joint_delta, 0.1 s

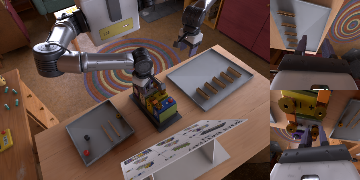R joints 107 25 -108 102 -76 77 -134, 503 -67 152, 0 0 -100, 45 -89 0, 24. L joints 111 48 -103 116 -76 87 -19, 457 206 208, 0 0 -100, -100 -9 0, 47. Torso joints 480. Base. Camera 954 -295 799, -57 23 -79, 48 87 -10

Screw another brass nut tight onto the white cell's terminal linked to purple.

R513496481501510484777476 B500500500
